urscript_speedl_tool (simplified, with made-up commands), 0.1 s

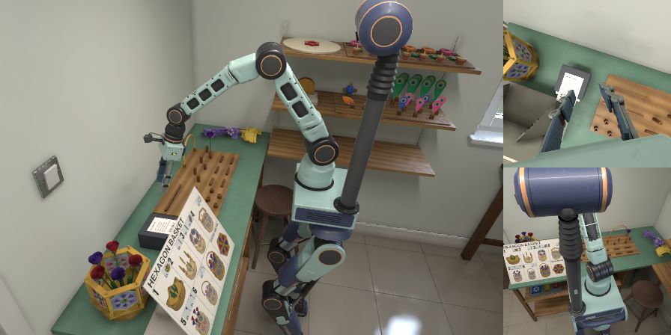R -295 742 985, -28 96 -10, -41 -3 91, 57. Base. Camera 970, 3 55 83, 100 -6 0

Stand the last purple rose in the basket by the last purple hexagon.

speedl(in_tool([-0.176, 0.227, -0.030, -0.06, -0.20, 0.05]), a=5)
rq_move(151)
set_base([0.000, 0.000, 0.00])
